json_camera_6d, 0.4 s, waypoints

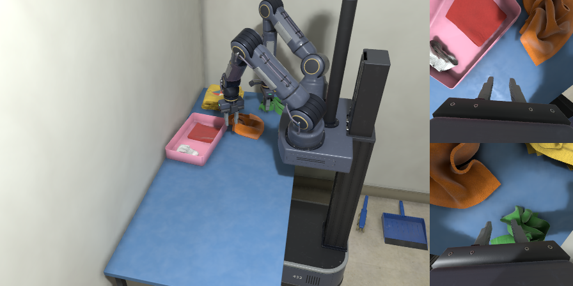R 283 -207 2100, 3 78 62, -15 -61 78, 42. L 78 -100 1799, 3 80 60, 95 -21 24, 35. Base. Camera 1159, -3 -80 -60
{"right": {"position": [0.283, -0.207, 2.100], "rotation": [-0.988, 0.114, -0.103, -0.152, -0.610, 0.778], "gripper": 0.042}, "left": {"position": [0.078, -0.100, 1.799], "rotation": [-0.317, -0.564, 0.762, 0.948, -0.215, 0.235], "gripper": 0.035}, "base": [0.000, 0.000, 0.000]}

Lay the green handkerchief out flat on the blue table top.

{"right": {"position": [0.283, -0.182, 2.118], "rotation": [-0.988, 0.112, -0.103, -0.150, -0.612, 0.777], "gripper": 0.043}, "left": {"position": [0.078, -0.100, 1.799], "rotation": [-0.315, -0.565, 0.763, 0.949, -0.214, 0.233], "gripper": 0.035}, "base": [0.000, 0.000, 0.000]}
